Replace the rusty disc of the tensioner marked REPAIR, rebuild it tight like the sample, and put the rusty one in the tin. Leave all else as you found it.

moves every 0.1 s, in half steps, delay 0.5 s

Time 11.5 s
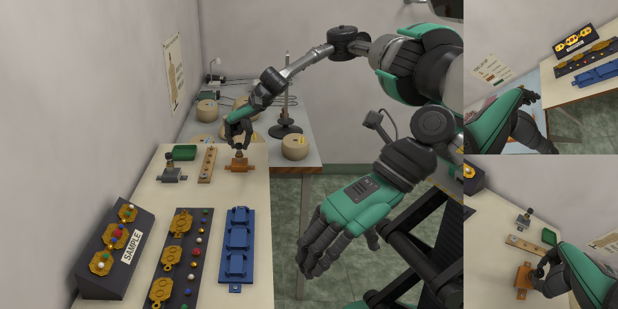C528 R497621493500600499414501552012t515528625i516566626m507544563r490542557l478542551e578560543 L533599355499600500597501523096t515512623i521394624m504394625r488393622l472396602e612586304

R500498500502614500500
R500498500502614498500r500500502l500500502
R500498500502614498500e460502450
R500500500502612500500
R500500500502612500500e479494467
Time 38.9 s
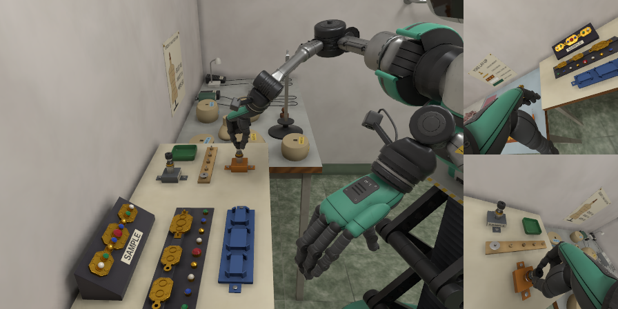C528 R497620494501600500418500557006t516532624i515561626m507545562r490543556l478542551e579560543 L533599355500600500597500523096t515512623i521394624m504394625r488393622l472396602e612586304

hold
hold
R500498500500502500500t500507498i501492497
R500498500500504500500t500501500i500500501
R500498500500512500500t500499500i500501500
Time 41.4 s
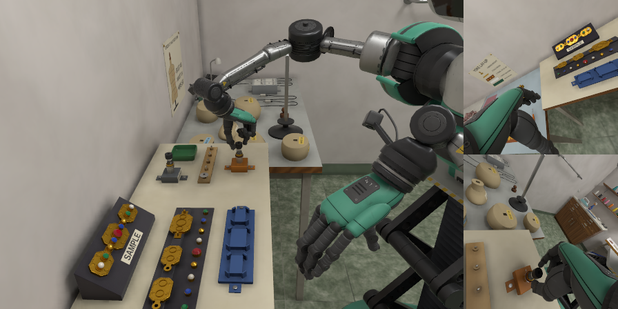C528 R498620493500600500589500545016t515525624i515569625m506543574r490540566l478539559e547554516 L533599355499600500597500523096t515512623i521394624m504394625r488393622l472396602e612586304

R498500502500612502500
R500498502500612502500
R500498502500612502500
R502498502500610502500
R502500502500610502500
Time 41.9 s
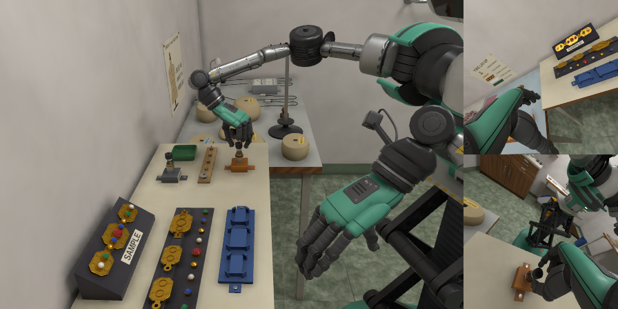C528 R497620493500600500588500452016t515525624i515569625m506543574r490540566l478539559e551557522 L533599355499600500597500523096t515512623i521394624m504394625r488393622l472396602e612586304

R502500500500612502500
R500498500500606502500
R502498498499568504500
R502498498499528504500
hold
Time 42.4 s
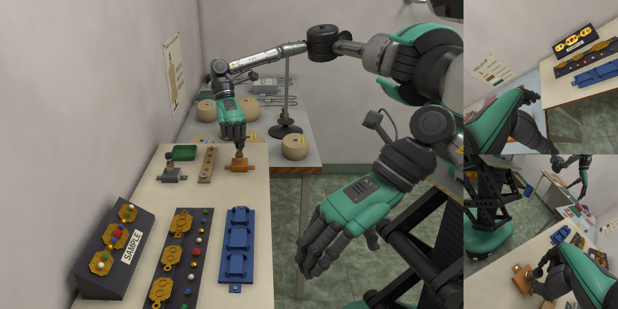C528 R497620494501600501511501401016t515525624i515569625m506543574r490540566l478539559e569559538 L533599355499600500597500523096t515512623i521394624m504394625r488393622l472396602e612586304

hold
hold
hold
R502498500500498500500t500502500i500497500
R500500500502496500500t500504500i500495500
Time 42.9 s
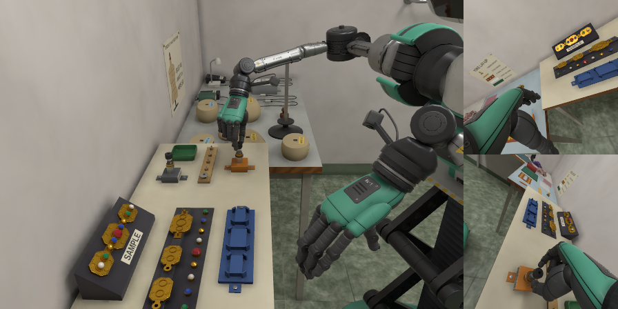C528 R497620494500600499461499408016t515525624i515569625m506543574r490540566l478539559e582562544 L533599355499600500597500523096t515512623i521394624m504394625r488393622l472396602e612586304

R500500500502490500500i500495500
R500500500500482500500t500504500i500495500
R500500500498464500500t500503500i500495500
R500500500500444500500t500503500i500497500
R500500500500418498500t500501500i500499499
R500500500500398498500t500504499i501492498m500500499e413482447
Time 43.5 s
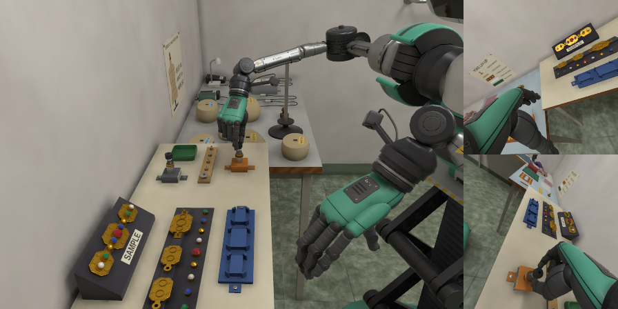C528 R497620494500600500464500407011t515528624i515565626m506543574r490540566l478539559e581562544 L533599355499600500597501523096t515512623i521394624m504394625r488393622l472396602e612586304

R500500498500386498500t500509497i502487496m500500497r500500497l501500498
R500498498500384500500t501514496i503483495
R502498500500384500500m500500497r500500497l501501497
R502498500500384500500t501514496m500500497r500500497
R502498500500384500500m500500497l501500498
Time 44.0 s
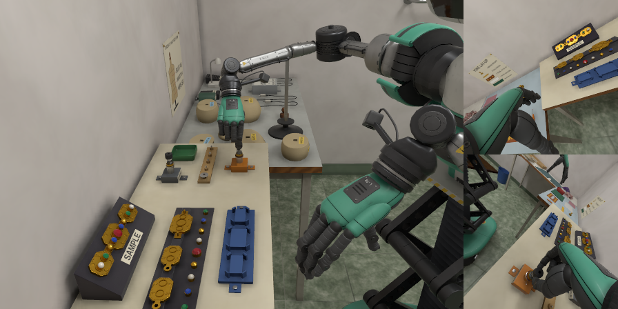C528 R497620494500600500519500402007t515531624i515563625m506544574r490540566l478540559e568559537 L533599355499600500597501523096t515512623i521394624m504394625r488393622l472396602e612586304

R502498500500384498500m500500497r500500497l500500498e464486449
R502498500500384498500m500500497l500500498
R502498500500382500500m500500497r500501497l500500498
R502500502500382500500
R502498502500384500500m500500497r500501498l500501498
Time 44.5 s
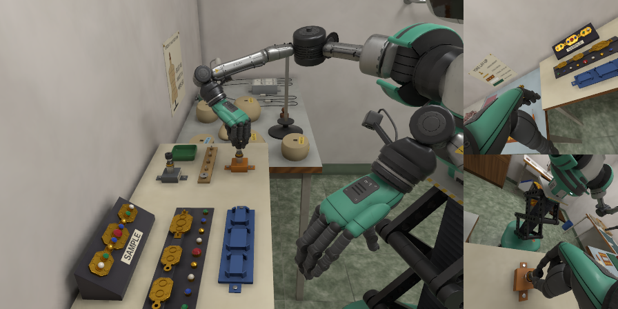C528 R497620493500600500593500463006t515532624i516561626m506544569r490540562l479540556e550558521 L533599355499600500597501523096t515512623i521394624m504394625r488393622l472396602e612586304

R502498502500384500500e515476518
R502500502500384500500
R502498502500384500500m500501498r500501499l500501498
R502500502498384500500
R500500502498384500500
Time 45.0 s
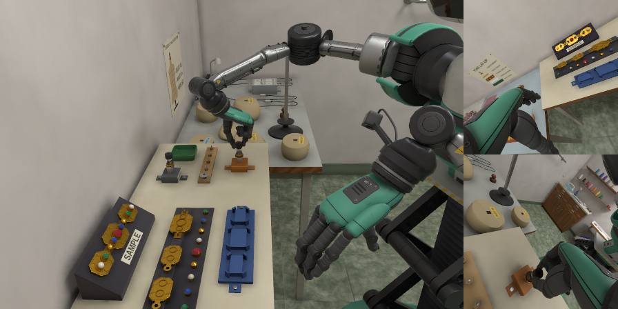C528 R498620494500600500581500559006t516531624i516560625m506544565r490541558l478540553e548554517 L533599355500600500597500523096t515512623i521394624m504394625r488393622l472396602e612586304

R500500502500384500500r500501499
R502500500500384500500
R502500500498384498500
R500498502498384498500
R500498502498384500500
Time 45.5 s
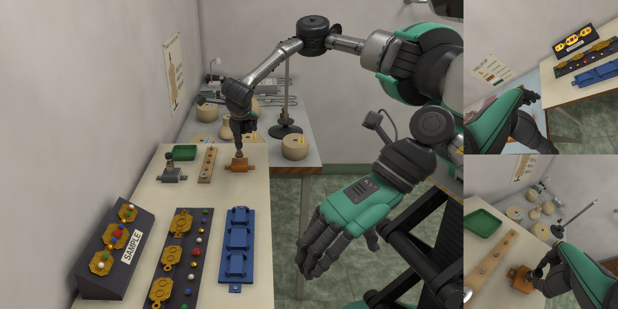C528 R498620494500600500493500600006t516531624i516560625m507545562r490542557l478542551e557551528 L533599355500600500597500523096t515512623i521394624m504394625r488393622l472396602e612586304

R500500500498384500500
R500500500498392500500
R500496502496430501500
R500492502496470501500
hold
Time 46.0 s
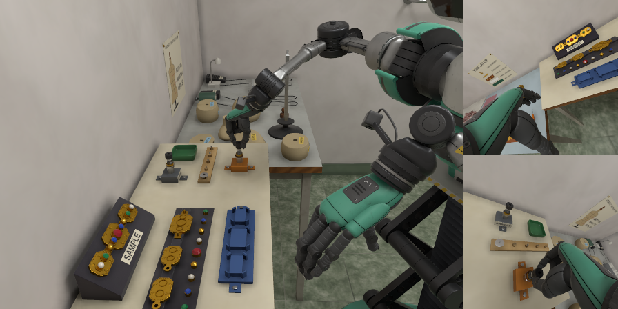C528 R497620494501600501412501547006t516532624i516561626m507545562r490543556l478542550e579560543 L533599355499600500597500523096t515512623i521394624m504394625r488393622l472396602e612586304

hold
hold
hold
R500496502t503514495
R500488500500504500500
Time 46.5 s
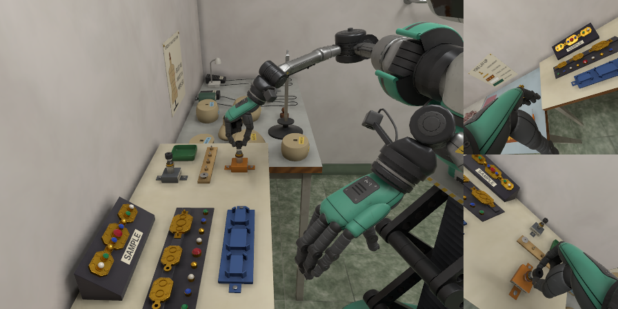C528 R497619494500600500400500497006t515532624i516561626m507545562r490543556l478542550e590564547 L533599355499600500597500523096t515512623i521394624m504394625r488393622l472396602e612586304

R498482502500508500500
R492484511500512500500
R480492526500516500500
R463498544500520500500
R449502561500524500500
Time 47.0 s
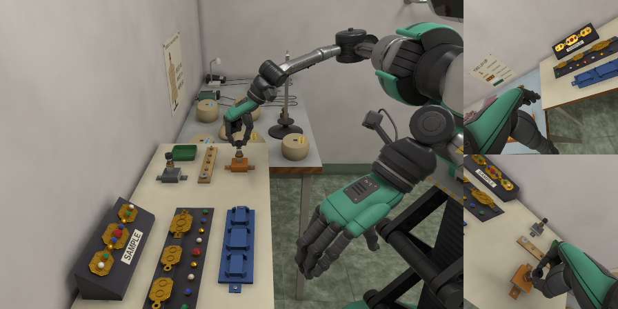C528 R497618494500600500400500498006t517532624i516561626m507545562r490543556l478542550e590564547 L533599355499600500597500523096t515512623i521394624m504394625r488393622l472396602e612586304

R439514575500526500500
R434530581502524502500
R436550579502522502500
R443562572500520502500
R456558556500516500500
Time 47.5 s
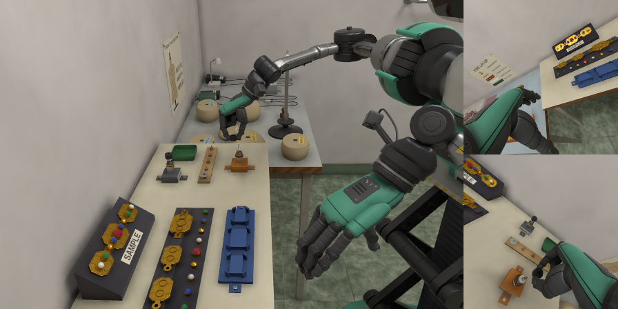C528 R490616503501600500401501513006t517532624i516561626m507545562r490543556l478542550e587563546 L533599355499600500597501523096t515512623i521394624m504394625r488393622l472396602e612586304

R470544539502510502500
R485524519502504502500
hold
R500500500
Rt500514496
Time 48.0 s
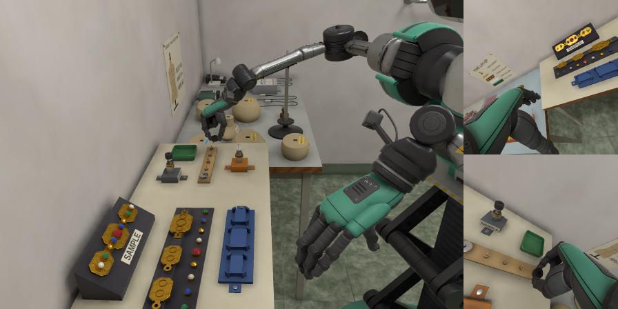C528 R476628521501600499405501531006t517532624i516561626m507545562r490543556l478542550e578561542 L533599355499600500597501523096t515512623i521394624m504394625r488393622l472396602e612586304

hold
hold
hold
R500500498
hold
hold
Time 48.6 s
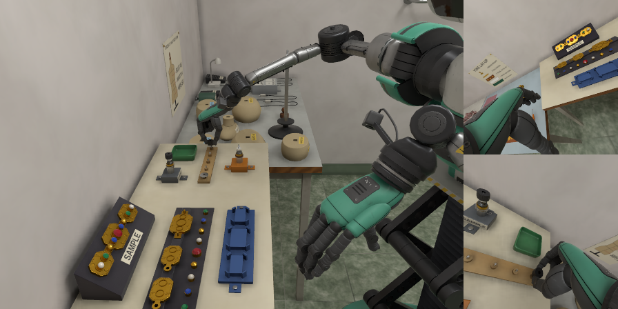C528 R474631523500600500405500533006t516532624i516561626m507545562r490543556l478542550e575561541 L533599355499600500597501523096t515512623i521394624m504394625r488393622l472396602e612586304

hold
R502500502
R505502503
R505504503
R502508502t503514496
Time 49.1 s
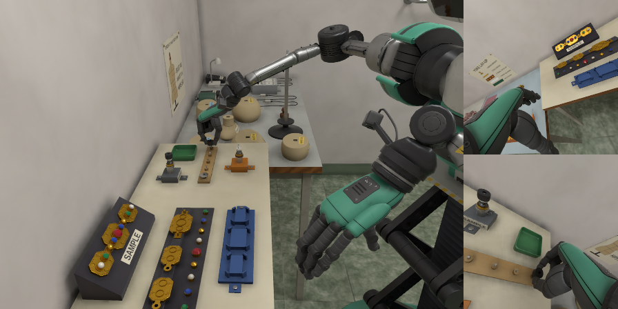C528 R473631523500600500405500533006t516532624i516561626m507545562r490543556l478542550e575561541 L533599355499600500597500523096t515512623i521394624m504394625r488393622l472396602e612586304

R502508500
R500508500
R500508500
R500508500
R500506500
hold
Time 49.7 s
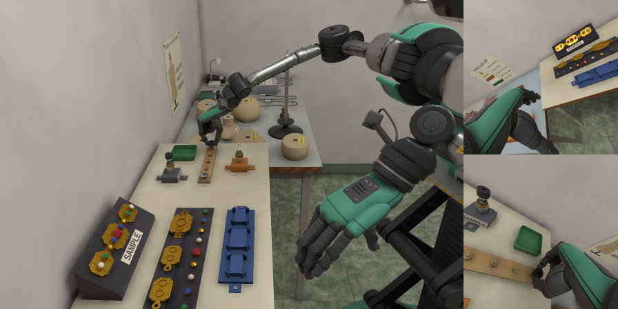C528 R474632523500600500405500533006t517532624i516561626m507545562r490543556l478542550e576561542 L533599355499600500597501523096t515512623i521394624m504394625r488393622l472396602e612586304

hold
Rt500511497i501488496
Rt500504499i500496499
Rt500499500i500501500
Rt500499500
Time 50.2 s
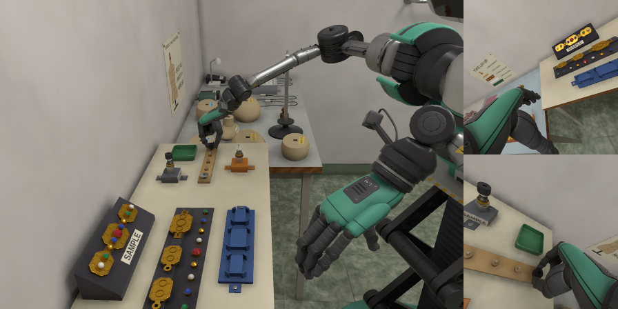C528 R474634523500600500405500532006t517531624i516561626m507545562r490543556l478542550e575561541 L533599355499600500597501523096t515512623i521394624m504394625r488393622l472396602e612586304

Rt500498500i500502500
Rt500498500i500502500
Rt500495500i500506500m500500502r500499502l500499501
Rt500496500r500497503l501497503
Rt499498500m500499506r500498506l500499504
Ri499501500m500500506l501498504
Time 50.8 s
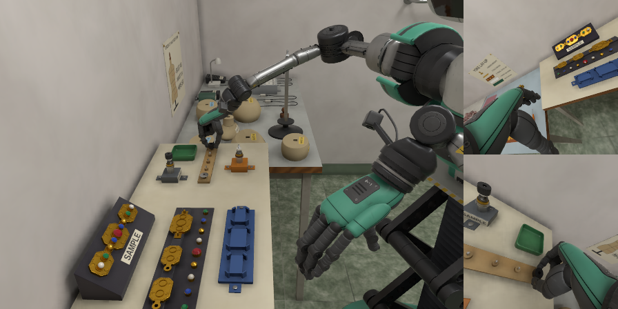C528 R474634523500600500405500532009t516530624i516562626m507545562r490543556l478542550e575561541 L533599355499600500597500523096t515512623i521394624m504394625r488393622l472396602e612586304

Rm500500506r500500503l501499505
Rm500500503r500500502
R500496500m500500502r500500502l500501503
R500482500m500500502r500500502l500500502
R502466498r500500502
